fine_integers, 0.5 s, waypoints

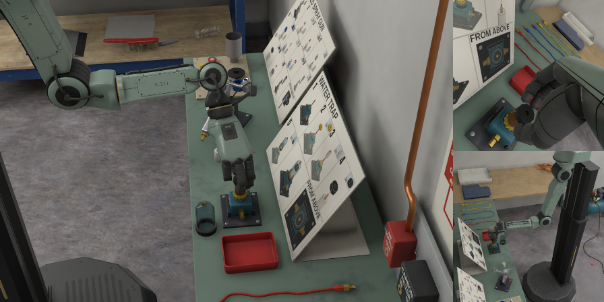R 537 -182 121, 1 0 -100, 7 -100 0, 39, tips 20 27 148, 30 85 150, 8 85 149, -13 48 79. Camera 261 -1350 1226, 16 75 -65, 97 -23 -3
53656,-18164,12085,-31394,-1051,-200,3862,1978,2725,14826,3037,8481,14952,847,8513,14930,-1330,4838,7925

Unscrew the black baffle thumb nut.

53733,-18242,12062,-28923,12129,-22,3886,1987,2714,14819,3036,8488,14950,846,8519,14926,-1332,4837,7936
